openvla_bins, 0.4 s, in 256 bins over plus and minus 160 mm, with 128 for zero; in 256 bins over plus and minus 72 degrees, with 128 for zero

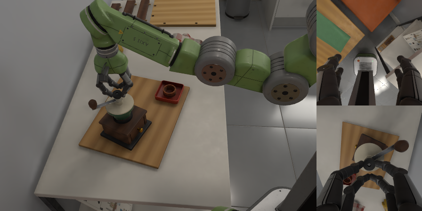R -126 -51 889, 7 65 76, -99 -2 12, 20, tips 18 -18 146, 18 19 146, -18 6 146, -18 -3 146. L 125 353 592, 7 65 76, -60 -58 56, 126, tips 18 74 147, 18 -74 147, -18 -74 147, -18 74 147. Base. Camera 832, -7 -65 -76

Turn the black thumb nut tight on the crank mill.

131 128 128 129 138 140 11 128 128 128 128 128 128 128 128 128 128 128 128 128 128 128 128 128 128 255 128 128 128 128 128 128 128 128 128 128 128 128 128 128 128
